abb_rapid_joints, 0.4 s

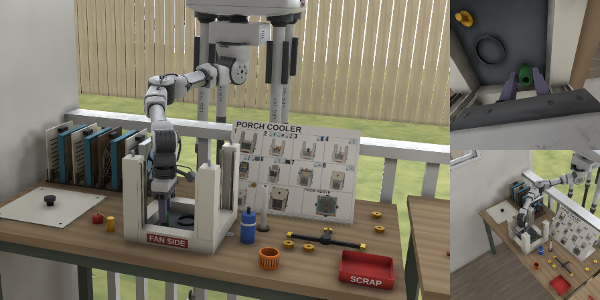R joints 32 84 -101 61 -90 77 -68, 885 -19 49, 0 0 -100, 99 12 0, 31. Torso joints 672. Base. Camera 2147 494 658, -93 -25 -29, -27 96 3
MoveAbsJ [32.3,84.2,-100.9,61.2,-89.8,77.4,-67.7], vmax, fine, tool0;
g_MoveTo 31.2;
Set_torso [672.0];
Set_base [0.0,0.0,0.0];

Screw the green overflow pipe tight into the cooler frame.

MoveAbsJ [32.2,84.3,-101.0,60.9,-89.5,77.5,-116.6], vmax, fine, tool0;
Set_base [0.1,0.1,0.0];
